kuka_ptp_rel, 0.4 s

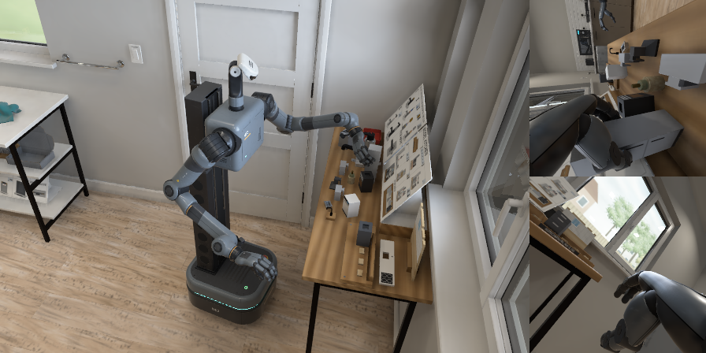R joints -42 13 8 113 -6 8 26, 401 -441 817, 70 -13 -70, 69 -13 71, 63, tips 17 7 124, 27 86 125, 6 86 125, -16 86 121. L joints 6 42 6 114 74 -62 -91, 609 311 968, 79 3 -61, -5 100 -1, 47, tips 17 -15 123, 26 -78 125, 6 -78 124, -15 -78 121. Torso joints 649. Base. Camera 869 -1564 2240, -32 73 -61, 91 41 2

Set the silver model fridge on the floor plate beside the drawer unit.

R: PTP_REL {A1 -0.06, A2 0.03, A3 0.03, A4 -0.02, A5 0.05, A6 0.11, A7 0.03}
R: GRIP(63.0)
L: PTP_REL {A1 1.06, A2 1.15, A3 0.86, A4 1.10, A5 0.47, A6 -1.32, A7 2.11}
L: GRIP(31.7)
